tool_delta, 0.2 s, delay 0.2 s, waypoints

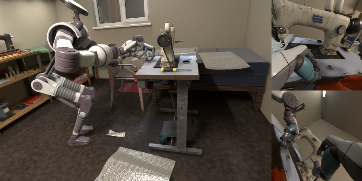R 46 264 1380, 86 51 2, 44 -76 47, 13, tips 24 35 134, 26 82 135, 9 55 93. L 93 352 1546, -9 74 -66, -98 3 17, 9, tips 23 -36 153, 24 -76 155, 9 -55 84. Base. Camera 1132, -3 39 92, 100 8 0

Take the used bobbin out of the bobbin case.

R499500499500500500499t500501500i500499500m500500500 L500502500500500500491t499495499i501505499m500500500 B500500500
